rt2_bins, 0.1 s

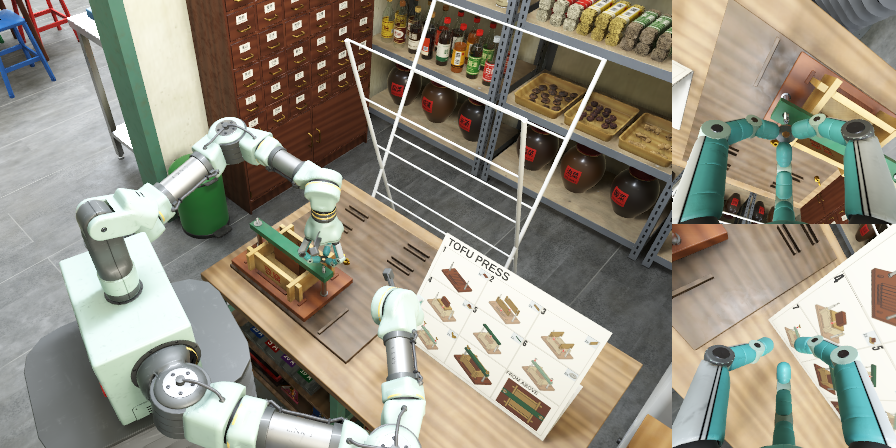R 571 -166 164, 45 34 -83, 67 -74 5, 29, tips 0 -22 146, 19 11 147, -19 11 147. L 494 82 171, -2 -3 -100, -97 24 1, 17, tips 0 18 132, 13 -7 133, -15 -8 132. Base. Camera 17 -775 1243, 37 62 -69, 86 -51 1

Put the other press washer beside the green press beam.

0 128 128 128 128 128 128 204 128 128 128 128 128 128 128 128 128 128 128 126 128 128 128 251 128 128 128 128 128 128 128 128 128 128 128 128
